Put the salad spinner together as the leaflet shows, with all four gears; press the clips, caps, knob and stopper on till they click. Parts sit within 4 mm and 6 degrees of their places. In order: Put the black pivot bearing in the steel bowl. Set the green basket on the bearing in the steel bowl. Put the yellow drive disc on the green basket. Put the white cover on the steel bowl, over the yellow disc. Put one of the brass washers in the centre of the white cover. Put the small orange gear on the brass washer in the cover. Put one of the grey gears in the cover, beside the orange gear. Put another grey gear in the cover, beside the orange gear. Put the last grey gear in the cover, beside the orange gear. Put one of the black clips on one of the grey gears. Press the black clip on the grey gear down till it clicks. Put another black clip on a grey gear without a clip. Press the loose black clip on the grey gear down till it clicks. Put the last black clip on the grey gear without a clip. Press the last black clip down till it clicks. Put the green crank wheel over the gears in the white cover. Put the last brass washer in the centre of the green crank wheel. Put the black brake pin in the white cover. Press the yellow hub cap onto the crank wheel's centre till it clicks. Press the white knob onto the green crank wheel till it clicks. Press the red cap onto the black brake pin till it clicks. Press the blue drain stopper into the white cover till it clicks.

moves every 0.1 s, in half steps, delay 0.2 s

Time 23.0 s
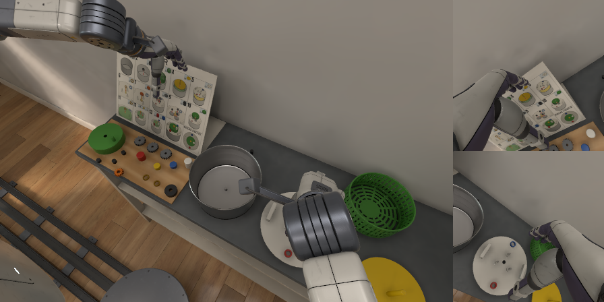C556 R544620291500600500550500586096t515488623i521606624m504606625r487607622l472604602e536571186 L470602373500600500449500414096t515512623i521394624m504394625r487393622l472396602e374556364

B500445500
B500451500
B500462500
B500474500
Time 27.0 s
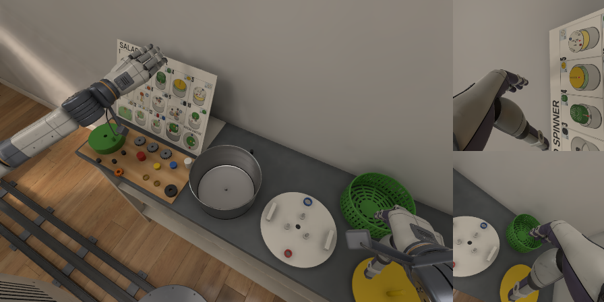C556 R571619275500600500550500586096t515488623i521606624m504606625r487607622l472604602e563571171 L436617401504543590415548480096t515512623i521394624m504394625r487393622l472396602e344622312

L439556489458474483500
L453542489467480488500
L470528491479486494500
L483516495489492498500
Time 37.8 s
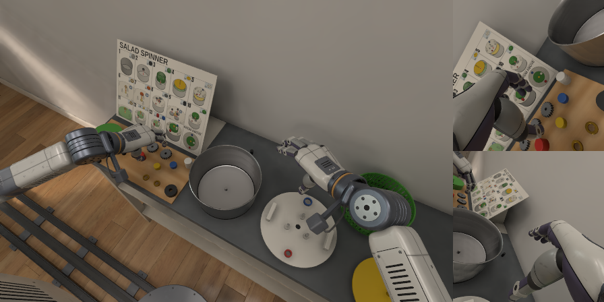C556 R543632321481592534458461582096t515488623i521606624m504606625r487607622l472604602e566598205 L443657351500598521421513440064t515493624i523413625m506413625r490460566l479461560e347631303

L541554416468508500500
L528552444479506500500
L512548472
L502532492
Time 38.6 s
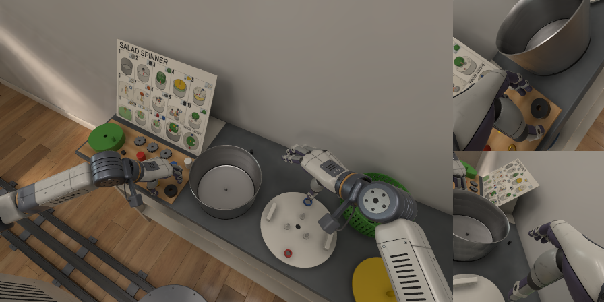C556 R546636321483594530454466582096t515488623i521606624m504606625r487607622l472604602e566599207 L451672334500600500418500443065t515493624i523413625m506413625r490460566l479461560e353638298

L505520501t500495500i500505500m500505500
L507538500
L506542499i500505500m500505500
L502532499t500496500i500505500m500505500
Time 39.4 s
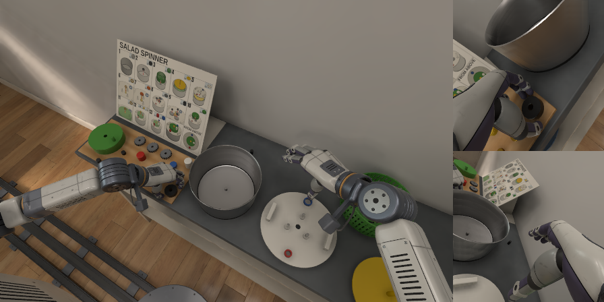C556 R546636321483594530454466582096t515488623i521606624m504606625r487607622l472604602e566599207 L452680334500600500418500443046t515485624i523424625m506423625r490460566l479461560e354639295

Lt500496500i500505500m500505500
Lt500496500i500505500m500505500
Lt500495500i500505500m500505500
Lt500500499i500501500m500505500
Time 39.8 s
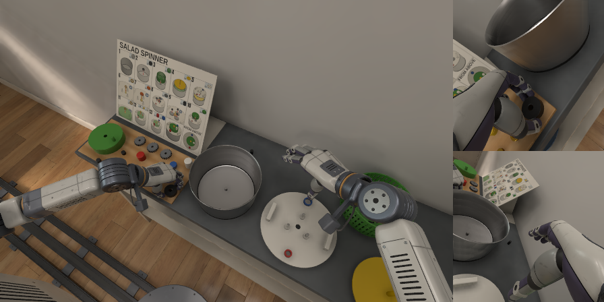C556 R546636321483594530454466582096t515488623i521606624m504606625r487607622l472604602e566599207 L452680334500600500418500443039t515482625i523428626m506428625r490460566l479461560e354639295

Lt500496499i500502499m500501499
Lt501488498i500505499m500503498r500500498l500500498
Lt501481496i499508498m500506497r500500497l500500497
L500494500m500507498r500500497
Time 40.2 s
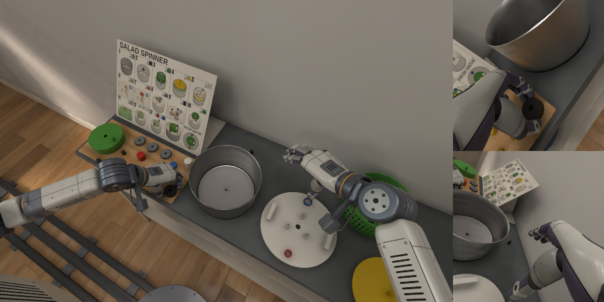C556 R546636321483594530454466582096t515488623i521606624m504606625r487607622l472604602e566599207 L452680334500600500418500443036t515481624i524430625m506430625r490460566l479461559e354639295

L500482500t501483497i499509498m500508498r500500497l501500497
L501458502r500500497
L501436502r500500497l501499498
L500416500r500500497l500500498
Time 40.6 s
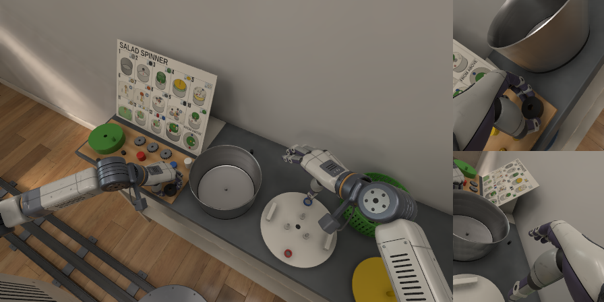C556 R546636321483594530454466582096t515488623i521606624m504606625r487607622l472604602e566599207 L452676334500600500418500443035t515479624i524430625m506430625r490460561l479461555e354639296

L500402500
L507396500r500499497l500500498
L522398501
L548416502
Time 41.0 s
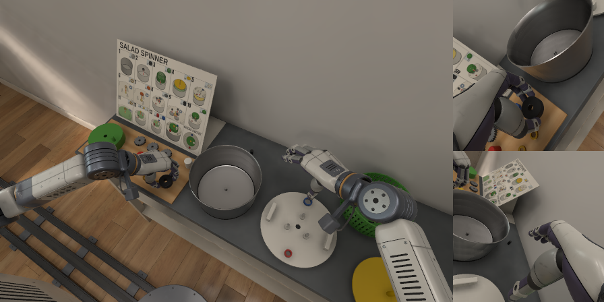C556 R546636321483594530454466582096t515488623i521606624m504606625r487607622l472604602e566599207 L453655334500600500418500443035t515479624i524430625m506430625r490459558l479461553e356636303

L575446502r499499499l500499499
L597478504
L606502503
L606518503t502483497r500499499l500499499
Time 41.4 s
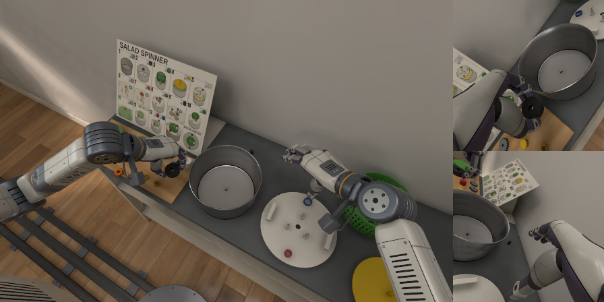C556 R546636321483594530454466582096t515488623i521606624m504606625r487607622l472604602e566599207 L466646334500600500418500443035t515479624i524430625m506430625r490459557l479460552e374637312

L605522501
L601528504
L599534503
L578554503
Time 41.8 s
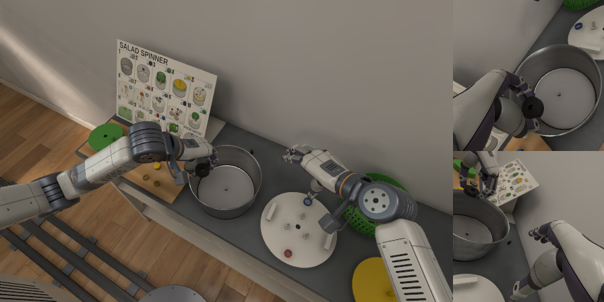C556 R546636321483594530454466582096t515488623i521606624m504606625r487607622l472604602e566599207 L487650335500600500418499443035t515479625i524430625m506430625r490458556l478459551e394638313

L547580501
L516590500
L500576500
L497548499
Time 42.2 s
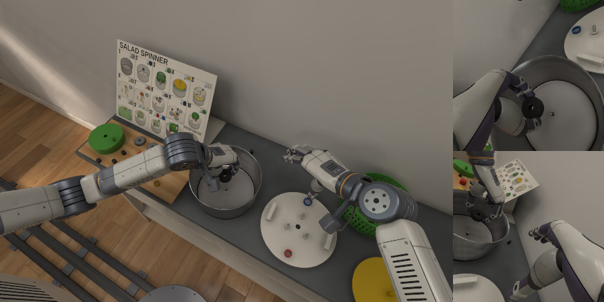C556 R546637321483594530454466582096t515488623i521606624m504606625r487607622l472604602e566599207 L498663335499600500418499443035t515479625i524430625m506430625r490458556l478459551e400640309

hold
L500506500
hold
hold
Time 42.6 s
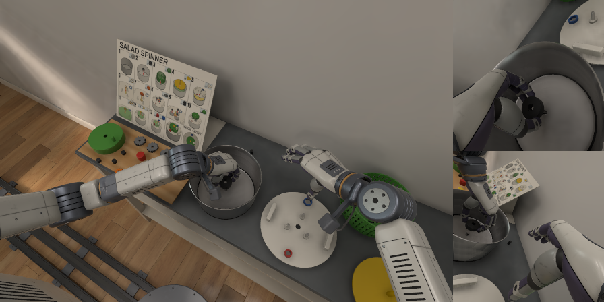C556 R546636321483594530454466582096t515488623i521606624m504606625r487607622l472604602e566599207 L498669335500600500418500443035t515479625i524430625m506430625r490458556l478459551e399641307

L497512499
L499524498502500499500
L501534497
L501534497501500497500
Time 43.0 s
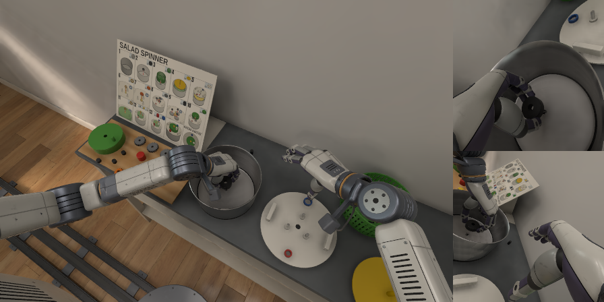C556 R546636321483594530454466582096t515488623i521606624m504606625r487607622l472604602e566599207 L498672335500600500418500443035t515479625i524430625m506430625r490458556l478459551e398642306

L501528497
L499520498
L500512500
L500508500
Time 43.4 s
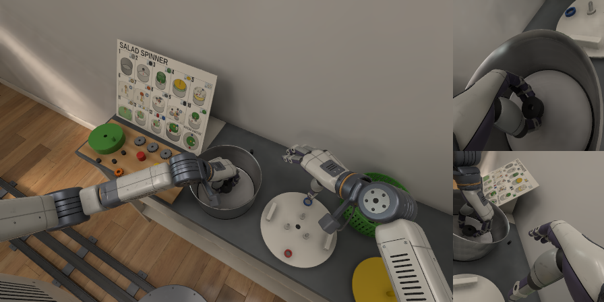C556 R546636321483594530454466582096t515488623i521606624m504606625r487607622l472604602e566599207 L498677335501600501418502443035t515479625i524430625m506430625r490458556l478459551e397643304

hold
L500502500
hold
hold
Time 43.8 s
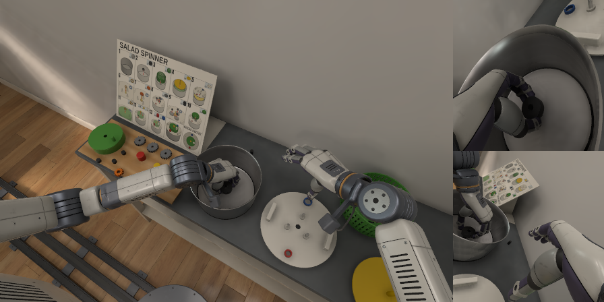C556 R546636321483594530454466582096t515488623i521606624m504606625r487607622l472604602e566599207 L498678335502600501418502443035t515479625i524430625m506430625r490458556l478459551e397643304

hold
L500508500
L500516500
L499514498
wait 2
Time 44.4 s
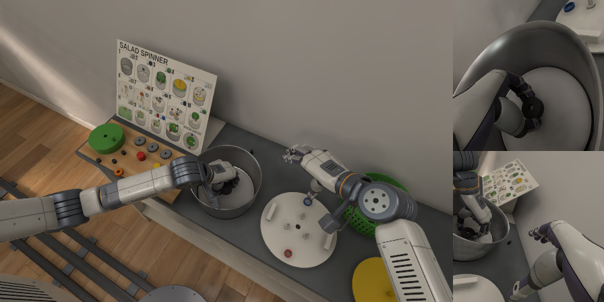C556 R546636321483594530454466582096t515488623i521606624m504606625r487607622l472604602e566599207 L498680335501600501418502443035t515479625i524430625m506430625r490458556l478459551e397644304

L500502500t502487497i499507498m500506498r500499500
Lt501496499i499503499m500502499r500499500
L500504500t500501500i500499500m500499500r500501500
Lt500503500i500497500m500497500r500501500
Lt500505500i500495500m500495500
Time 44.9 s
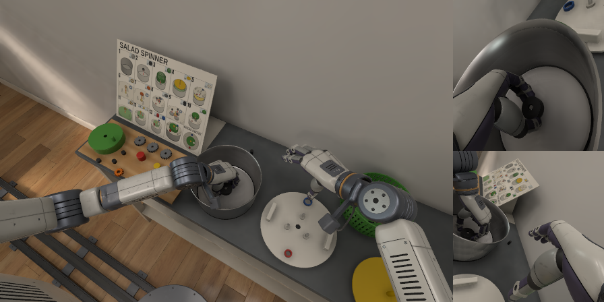C556 R546636321483594530454466582096t515488623i521606624m504606625r487607622l472604602e566599207 L498681335502600501418502443036t516480624i524429625m506429625r490457556l478459551e397644304

Lt500508500i500492500m500492500r500501504l500500503
Li500494500m500494500l500501503
Lt500508500i500497500m500497500r500501507l501502506
Ll500501503
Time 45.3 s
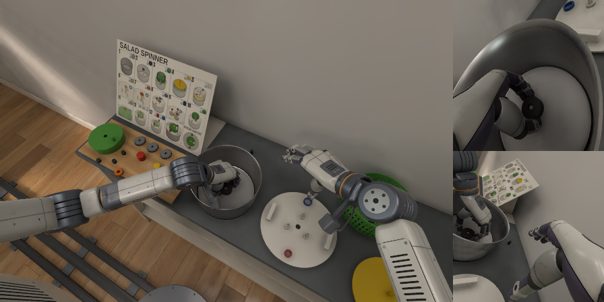C556 R546636321483594530454466582096t515488623i521606624m504606625r487607622l472604602e566599207 L498681335502600501418502443046t515483624i524422625m506422625r490459558l478459552e397644304

Lt499506500r500500504l500500503
Lr500500502l500500502
Lr500500502
L500502500t499504501l501500502
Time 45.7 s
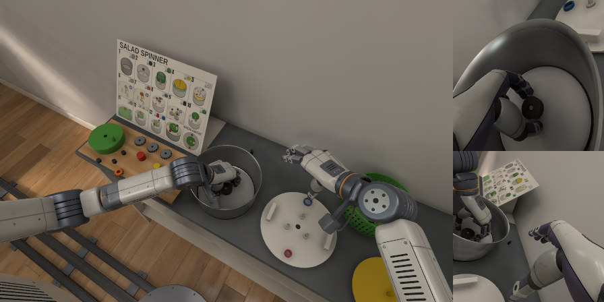C556 R546636321483594530454466582096t515488623i521606624m504606625r487607622l472604602e566599207 L498681335502600501418502443051t515487624i524420625m506421625r490460565l478460558e397644304

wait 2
Rt500498500i500503499m500501500
Rt500492496i500510495m500506497r500503499l500501499 Lt499503500l500501500
Rt499484491i500514491m500514491r500510494l499506496
Rt501481487i500519486m500518487r500516489l499512491
Rt500484488i500515488m500517487r500517488l499515487
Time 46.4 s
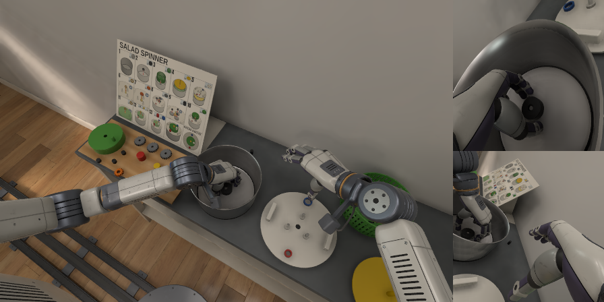C556 R546636321483594530454466582096t515482620i521611622m504610624r487609621l472604602e566599207 L498681335501600500418501443051t515487625i524420625m506421625r490460566l479461559e397643304

Ri500510491m500511491r500511492l498514486 Lt499502500
Rt497496497r500508493
Rt497499498
Rt501502501i500497502m500498502r500498501l501499501
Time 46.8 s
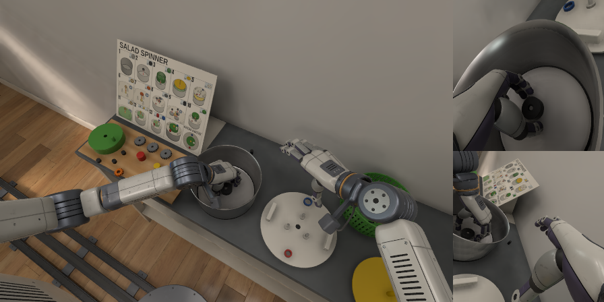C556 R546636321483594530454466582096t515464608i521629608m504630609r487627608l471620590e566599207 L498681335501600500418501443051t515487625i524420625m506421625r490460566l479461559e397643304

R514504501497506499500t502509507i500489509m500489509r500490508l502495505 L497492499
R534508499495514499500t502510508i500498501m500499500r500495504l501499501 L497476499
R556514497490524499500t501500500i500499501m500499501l500498502 L493448508502506496500t500499500e488488523
R570518494488530500500t500501501i500496504m500495504r500497503 L484426516503514494500t501497500e474480538
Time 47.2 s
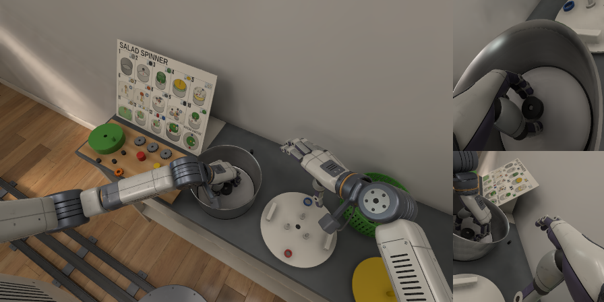C556 R548637321484594529456467583096t515469611i521623613m504624614r487623611l472617592e566599206 L498680335501600500418501443053t514488625i524420625m506421625r490460566l479461559e397643304

R580520495487534501500i500496503m500496504r500496503l500499501 L474410527503520489500
R581520497486536499500i500495504m500495504r500496503 L469406530502524487500
R581520497487536498500t500502501m500497502e505482501 L463404535504526486500
R580520495487536498500t500503502 L457410541505528485500
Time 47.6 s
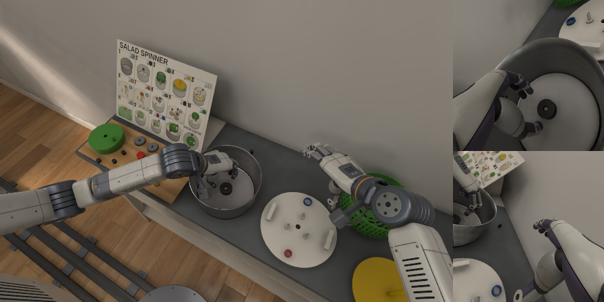C556 R562641320489596524474474593096t515472614i521620615m504622616r487620613l472616593e567596206 L495665338507600502413507451050t515486625i524420625m506421625r490460566l479461559e390639312

R582520494487536498500t500511505i500492503m500496501 L449418548504528484500
R583522496486536499500t500499500i500499500m500499500 L442430555504528484500
R581520497486536499500t500499499m500501500 L435444563503528485500
R581520497486536499500 L430458571503528485500
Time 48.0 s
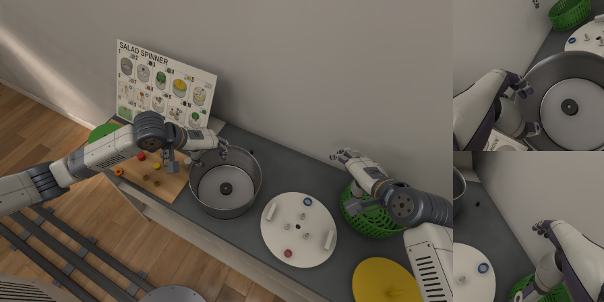C556 R581645318496599516502484599096t515479617i521615618m504617618r487619614l472616593e568594207 L484645348519598504406519472050t515486625i524420625m506421625r490460566l479461559e378630321

R583520496486534496500 L426470575503528485500
R581522497486534496500i500501500 L425478574504526486500
R580524495487536498500 L431484565504522486500
R577526497487536498500 L443488554503518489500
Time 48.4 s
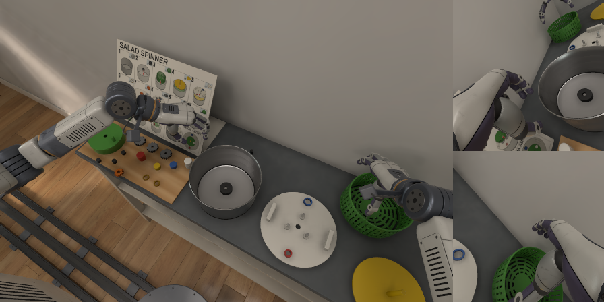C556 R596649317499600508523493597096t515476615i521618617m504619618r487619614l472616593e568594213 L472639361528596502405528489050t515486625i524420625m506421625r490460566l479461559e364622325

R558532496490526499500 L465492534501512495500
R531540498 L484496516501506497500
R511534498
hold
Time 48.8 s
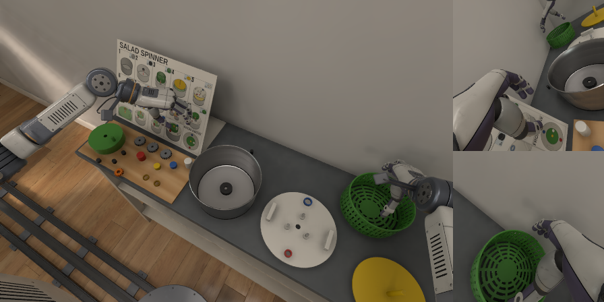C556 R609655316500600500543500590096t515476615i521619617m504619618r487619614l472616593e566596220 L462636370534594500406534500050t515486625i524420625m506421625r490460566l479461559e360619326

hold
R498500501
hold
hold
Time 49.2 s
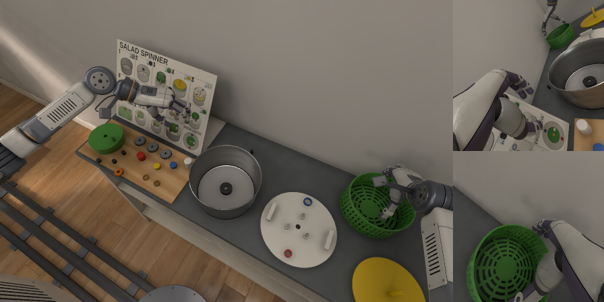C556 R610658316500600500543500590096t515476615i521619617m504619618r487619614l472616593e566597221 L462636370534594500406534500050t515486625i524420625m506421625r490460566l479461559e360620326

R502514499
R501530497
R501546497e495512507
R502550496
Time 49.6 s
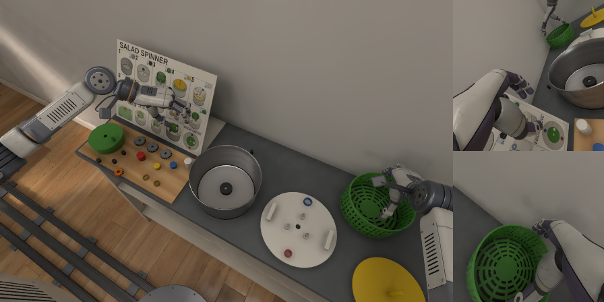C556 R610660316500600500543500591096t515476615i521619617m504619618r487619614l472616593e565598221 L462636370534594500406534500050t515486625i524420625m506421625r490460566l479461559e360620326

R501544497
R499536498
R500524500
R500518500
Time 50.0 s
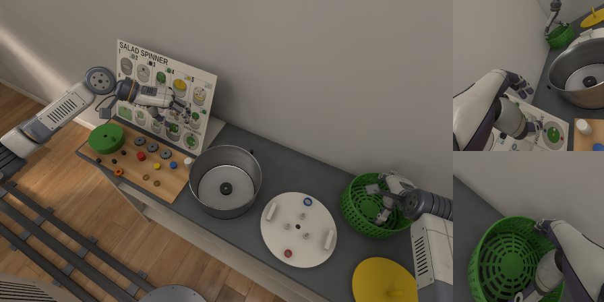C556 R610669316500600500542500591096t515476615i521619617m504619618r487619614l472616593e564601223 L462636370534594500406534500050t515486625i524420625m506421625r490460566l479461559e360620326

R500512500
hold
hold
hold
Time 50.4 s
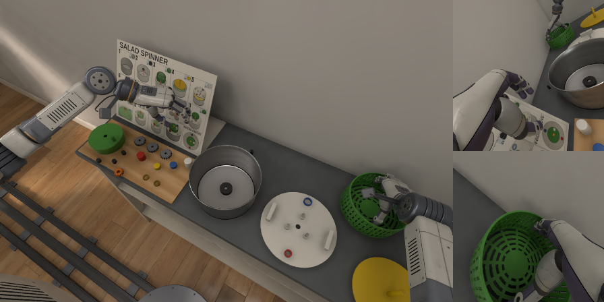C556 R610672316500600500543500590096t515476615i521619617m504619618r487619614l472616593e563602224 L462636370534594500406534500050t515486625i524420625m506421625r490460566l479461559e360620326

Rt500491494i500511490m500511490r500512491l498508491
Rt500488490l498509490
Rt500491492l498508490
Rt502489491m500507496r500504496l498507492
